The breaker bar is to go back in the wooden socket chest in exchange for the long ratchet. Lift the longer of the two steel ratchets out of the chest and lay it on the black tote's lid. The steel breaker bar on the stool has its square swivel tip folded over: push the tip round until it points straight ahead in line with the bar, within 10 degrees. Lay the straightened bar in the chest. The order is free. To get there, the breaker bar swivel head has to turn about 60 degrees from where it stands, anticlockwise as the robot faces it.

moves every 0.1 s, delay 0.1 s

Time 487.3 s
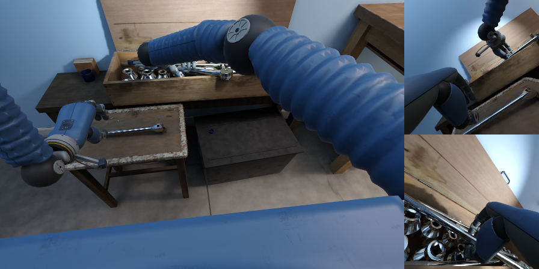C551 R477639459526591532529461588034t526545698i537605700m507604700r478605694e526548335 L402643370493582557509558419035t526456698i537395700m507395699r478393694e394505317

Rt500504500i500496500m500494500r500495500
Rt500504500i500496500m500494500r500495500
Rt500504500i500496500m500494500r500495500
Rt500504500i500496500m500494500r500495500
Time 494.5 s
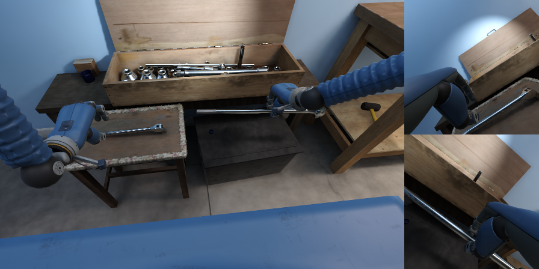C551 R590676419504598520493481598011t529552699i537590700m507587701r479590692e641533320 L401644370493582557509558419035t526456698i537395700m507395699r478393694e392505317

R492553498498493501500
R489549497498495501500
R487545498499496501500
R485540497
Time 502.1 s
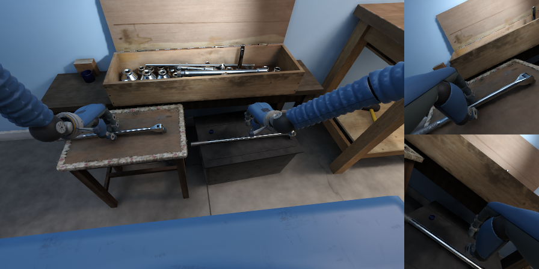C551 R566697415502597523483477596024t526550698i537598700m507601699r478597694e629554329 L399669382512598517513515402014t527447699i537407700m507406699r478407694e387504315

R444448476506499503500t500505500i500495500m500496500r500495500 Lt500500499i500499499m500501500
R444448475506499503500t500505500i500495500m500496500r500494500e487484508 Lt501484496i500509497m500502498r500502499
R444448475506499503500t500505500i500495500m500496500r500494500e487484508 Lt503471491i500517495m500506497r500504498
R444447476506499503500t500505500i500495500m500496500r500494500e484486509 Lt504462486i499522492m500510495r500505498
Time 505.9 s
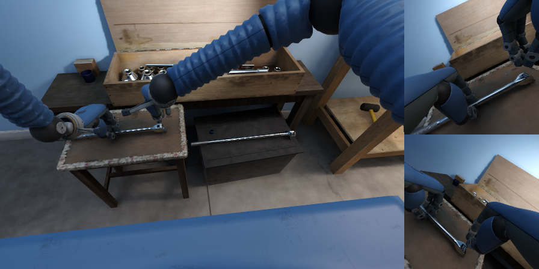C551 R454650388496599510464490593000t526565698i537585700m507586699r478585694e565531344 L400669382513598517512515402010t527444698i536409700m507408699r478407693e387504315

R501516498
R501518499 L499500500
R501518498
R499516498 L498499500500499502500
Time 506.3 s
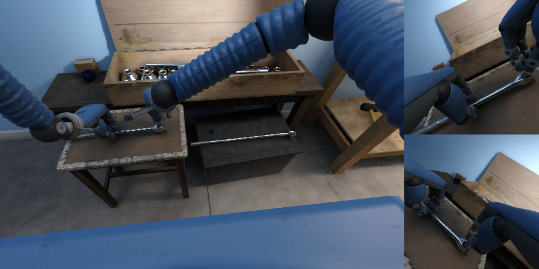C551 R454655388496599510464490593000t526565698i537585700m507586699r478585694e564534345 L400669382513598517512515402010t527444698i536409700m507408699r478407693e387504315

R498513498 L497499499t503465487i500522491m501509496
R497509498t500503499e493514500 L495498499500499504500
R497511498t502515494i500491496m500497498e493515500 L494497499500499504500
R496513498t504528489i499484493m500493497e492516500 L494496499500500505500
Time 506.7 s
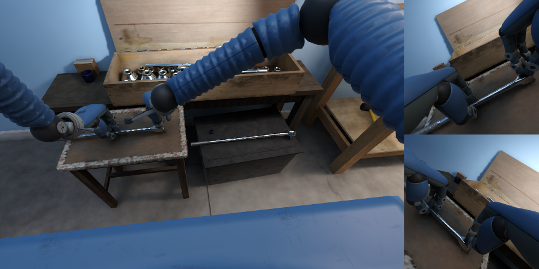C551 R452658387496599509464490593000t525566698i537585700m507586699r478585694e562536345 L400669382511598516513515402010t527444698i538409700m507408699r478407693e389504316

R496514498t505534485i499480491m500491496e492516500 L494495499500500505500
R496514499e492517500 L494494500500500505500
R496515499t505530486i499481492m501494497 L495493500500500505500
R496515498t505529486i499482492 L496492499500500505500
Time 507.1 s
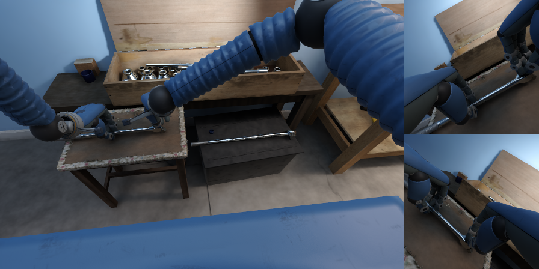C551 R451660387496600509464490593000t525570696i538584700m507583698r478585694e561538345 L397669382507598516512515402010t527444698i538409700m507408699r478407693e392503317

R497515498 L497492499500500505500
R497515498t505530487i497481492 L497491499500500505500
R496514497 L498490500500500505500
R496514497 L498490500500501505500
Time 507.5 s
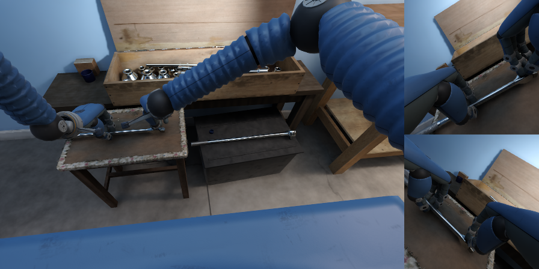C551 R449662386496599510464490593000t525570696i539584699m508583698r478585694e560541344 L396669381503599516512515402010t527445698i538409700m507408699r478407693e395502317

R497514497t505530487i497481492 L498489500500501505500
R498513497 L498489500
R498515497t506531487i498481492 L497490500500500504500
R499515497i498480492
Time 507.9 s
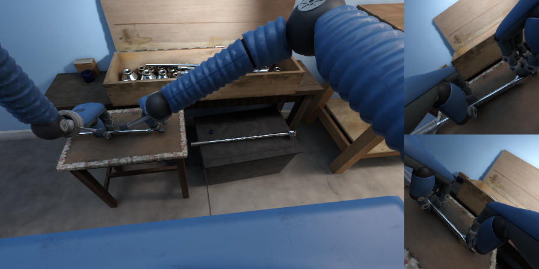C551 R447663387495599510464489593000t524570696i538583699m508583698r478585694e558542345 L394667382499599516511516402010t527445698i538409700m507408699r478407693e399501318

R499515497
hold
Lt501466487i498523491r501504499
hold
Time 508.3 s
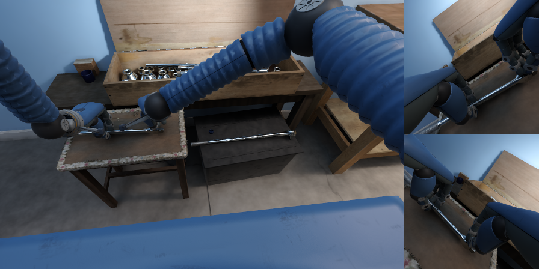C551 R447663387495599511464488593000t524570696i537583699m508583698r478585694e557542345 L394667382498599516511516402010t528445698i538409700m507408699r478407693e401501319

hold
R502509497i499481492m500495497
R503502497t505517493i500493496m500503499r500507500
R504492497499500499500t503489500i500513501m500520503r501511499
R507482497500500499500t503473502i500526500m500528503r500528501e505490500
R515472499502502500500i500521501m500522502r500522500e513485501 L500492498e503499501
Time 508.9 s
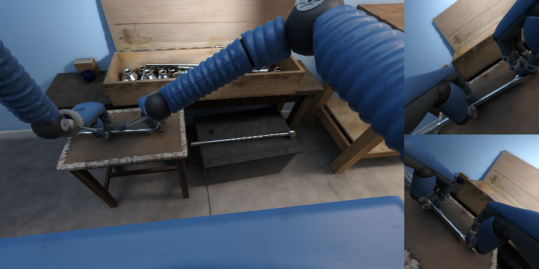C551 R447663386495599510464489593000t524570695i538586699m507588698r478590694e557542344 L394667382497599516511516402010t527445698i538409700m507408699r478408694e401501318

R524463500505503501500t500475502i500518500m500513500r500514500e523482502
R538461502508505502500r500505499 L501489498502500499500
R549463504510506502500 L501486499503500498500
R558466505512507502500e544483500 L501482498505500496500
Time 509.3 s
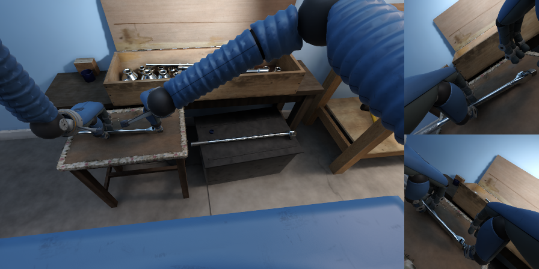C551 R453655386495599515467484593047t526539698i537611700m507612700r478612694e563536344 L394667381498599516510516402010t527445698i538409700m507409699r478408693e402500318

R563465506513507503500e549487499 L501472497507500494500
R566465506513508503500e550488497 L501464497509500494500
R568465506513509503500e550490496 L500459497511500495500
R568465507513509502500 L500455499513501497500
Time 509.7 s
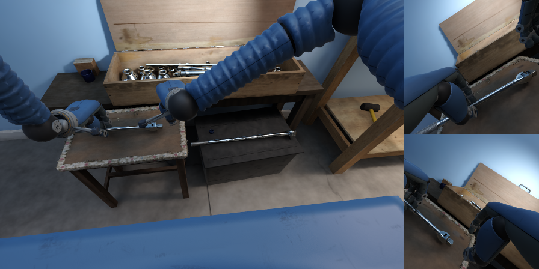C551 R470644388493595529474470592050t526537698i537612700m507613700r478614693e578531344 L394661381502598522512521403010t527445698i538409700m507409699r478408693e395498315

R568467506513509502500 L500454499515501499500
R566467507513509502500e544491491 L501452501516501500500
R563468506513508502500e542494490 L501453500515500501500
R557472505512508502500 L501457500514500501500
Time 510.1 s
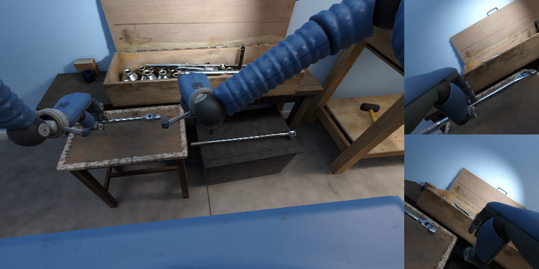C551 R489634391492590543483456588050t526537698i537612700m507613700r478614693e593528342 L394649382504593536511535407010t527445698i538409700m507409699r478408693e389493310

R548476505510506501500 L501463500511500501500
R533483503507505500500 L500473500508500500500
hold
R508496501501502499500
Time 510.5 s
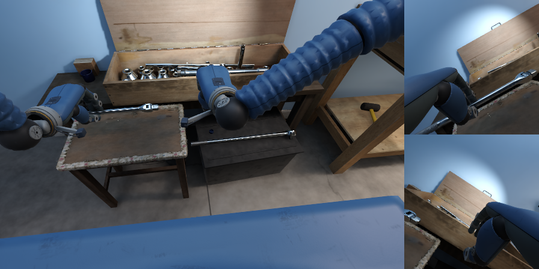C551 R504625394493584553490446584050t526537698i537612700m507613700r478614693e604525339 L393637383503588548511547413010t527445698i538409700m507409699r478408693e387489307

hold
hold
hold
hold
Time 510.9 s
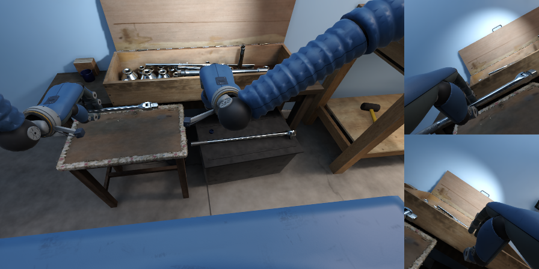C551 R506625394494584554491446583050t526537698i537612700m507613700r478614693e604525339 L393636383504587549511548413010t527445698i538409700m507409699r478408693e386489307

hold
L506488506
L511480513t500465487i498524490r500504499
L517472521500501501500
L521467526499501501500
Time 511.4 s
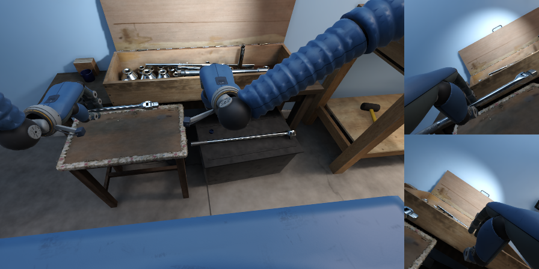C551 R506625394494584554491446583050t526537698i537612700m507613700r478614693e604525339 L394635384504587549511548413010t527445698i538409700m507409699r478408693e387488307

L524463530499502501500
L527459535
L530457539
L533457543500502500500
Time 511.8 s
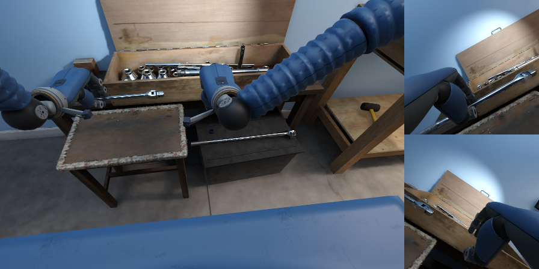C551 R506625394494584554491446583050t526537698i537612700m507613700r478614693e604525339 L401627393504588548510547412010t527445698i537409700m507409699r478409693e394481305

L535460546
L537465548499502500500
L538471551499502501500
L541476553
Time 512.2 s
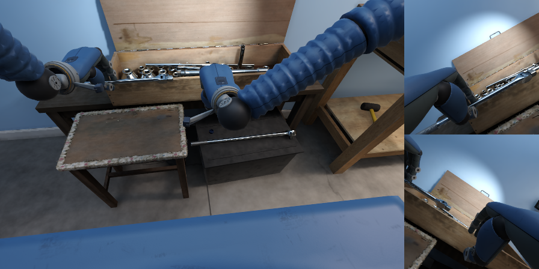C551 R506625394494584554491446583050t526537698i537612700m507613700r478614693e604525339 L410616407505588546508546412010t527445698i537409700m507409699r478409694e404474303

L542483556500502501500
L544488558501503501500
L544493560501503500500
L545495561501503500500
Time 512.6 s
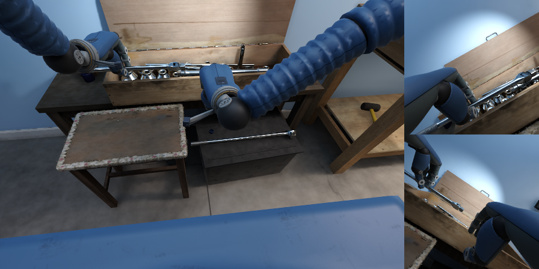C551 R506625394494584554491446583050t526537698i537612700m507613700r478614693e603525339 L422612423505590544506544410010t527445698i537409700m507409699r478409693e415475306

L545497560501502500500
L544498560501502501500
L543501557501502501500
L540505554
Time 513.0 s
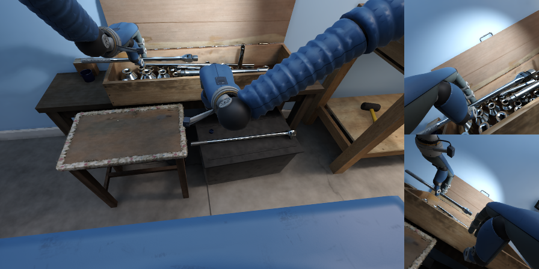C551 R506625394494584554491446583050t526537698i537612700m507613700r478614693e603525338 L436613442507591542503542409010t527445698i537409700m507409699r478409694e424483312

L536510549502501500500
L532514544502501500500
L528518538
L524521532
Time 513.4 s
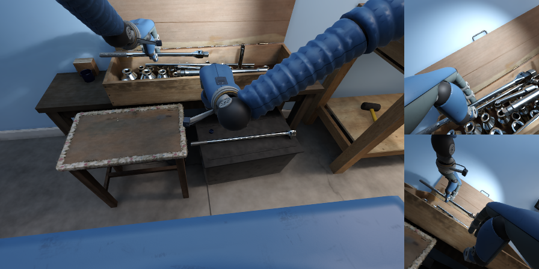C551 R506625393494584554491446583050t526537698i537612700m507613700r478614693e603525338 L447617457507591540501540408010t527445698i537409700m507409699r478409693e432496319

L519522526
L514523520503500500500
L510521515
L507519512
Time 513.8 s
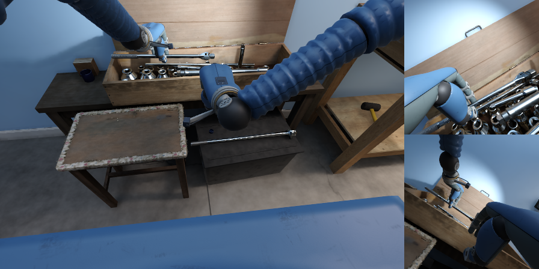C552 R506625393494584554491446583050t526537698i537612700m507613700r478614693e603525338 L455625467507591540501540408010t527445698i537409700m507409699r478409694e438509324

L505512507
hold
hold
hold
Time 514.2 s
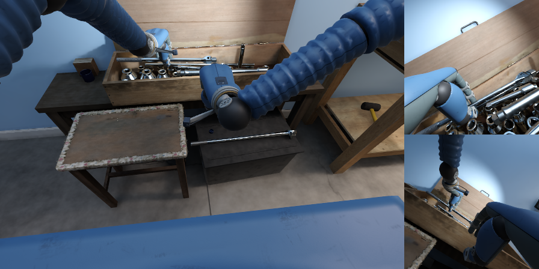C552 R506625393494584554491446583050t526537698i537612700m507613700r478614693e603525338 L457631470507591541500541409010t527445698i537409700m507409699r478409694e440517326

hold
hold
hold
hold
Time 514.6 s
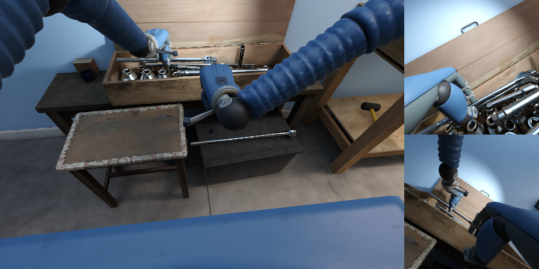C552 R506625393494584554491446583050t526537698i537612700m507613700r478614693e603525338 L457631470507591542501542409010t527445698i537409700m507409699r478409694e440517326

L498494498
L497494498
hold
hold
hold
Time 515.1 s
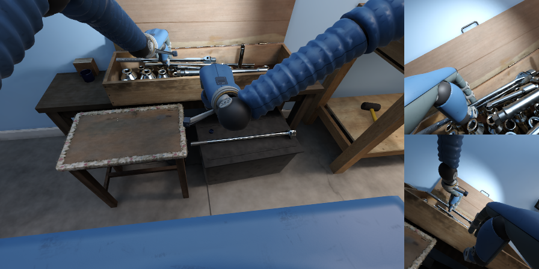C552 R506625393494584554491446583050t526537698i537612700m507613700r478614693e603525338 L456631470507591542501542409010t527445698i537409700m507409699r478409694e440517326

hold
L499497498
L499501498
L499505498
L500508498
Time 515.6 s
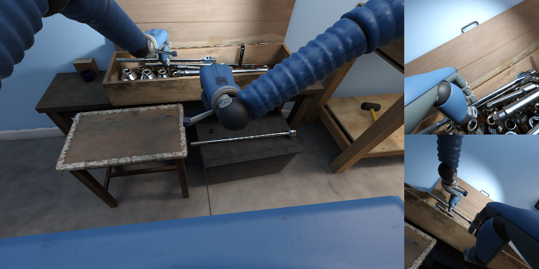C552 R506625393494584554491446583050t526537698i537612700m507613700r478614693e603525338 L456631470507591542501542409010t527445698i537409700m507409699r478409694e439517326

L500510498
L500510498
L500511498
L500512498
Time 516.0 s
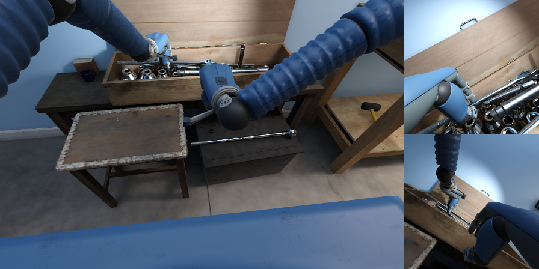C552 R506625393494584554491446583050t526537698i537612700m507613700r478614693e603525338 L456636470507591542501542409010t527445698i537409700m507409699r478409694e439521327

L500512498m501507497r501504498
L500510498
L499508498
L499506497
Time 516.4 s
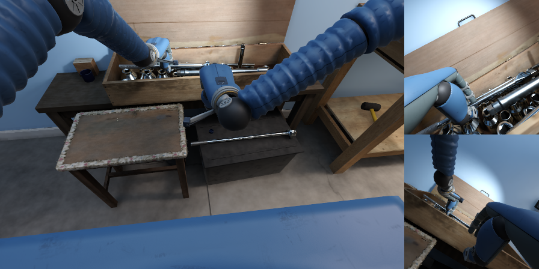C552 R506625393494584554491446583050t526537698i537612700m507613700r478614693e603525338 L456641470507591542501542409010t527445698i537409700m508409699r478409693e440525328

L499503498
hold
hold
hold
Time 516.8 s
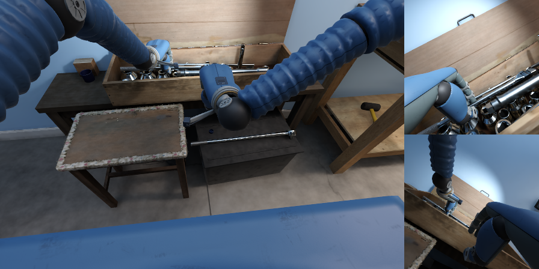C551 R506625394494584554491446583050t526537698i537612700m507613700r478614693e603525338 L456643471507590542501542409010t526445698i537410700m508409699r479409693e439527328

hold
L499500498t501466488r500503499
hold
L499503498t501479493i500515494m500504498r500502499
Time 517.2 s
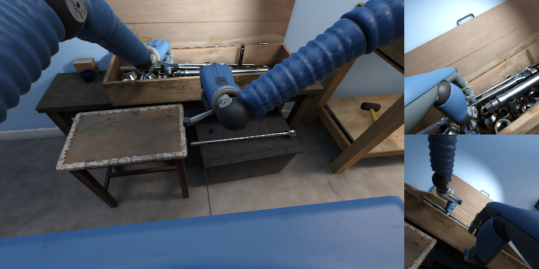C551 R506625394494584554491446583050t526537698i537612700m507613700r478614693e603525339 L456643471507590542500542409010t526445698i537410699m508409699r479409693e439527328

L499502498t500496499i500502499m500501500r500501500
Lt500501500i500499500m500499500r500499500
Lt500503500i499497500m500497500r500498500
L499499499500500500500t500504500i500496500m500496500r500496500
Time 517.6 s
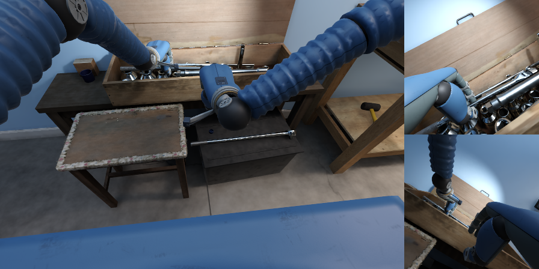C551 R506625394494584554491446583050t526537698i537612700m507613700r478614693e603525339 L456644471507590542501542409012t526446698i537409700m508409699r478408693e439528329

Lt500506500i500493500m500493500r500493500
Lt500511500i500485500m500486500r500487500
Lt500509500i500487500r500488500
Li500492500
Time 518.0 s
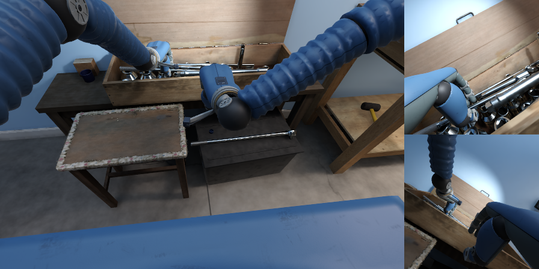C551 R506625394494584554491446583050t526537698i537612700m507613700r478614693e603525339 L456644470507591542500542409028t526454698i537400700m508401699r478400693e439528329

Lt500501500
L500498498r500499500
hold
hold
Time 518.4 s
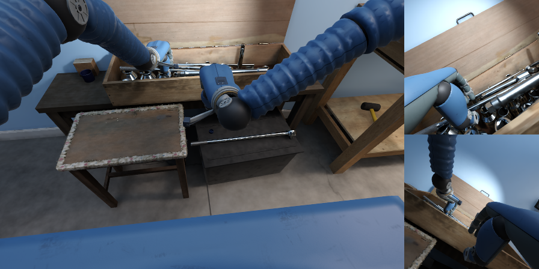C551 R506625394494584554491446583050t526537698i537612700m507613700r478614693e603525339 L456644471507591542500542409040t526459698i537392699m508393699r478392693e439528329

hold
L499497499
L499496499
L499495498
L499493497
L499490495
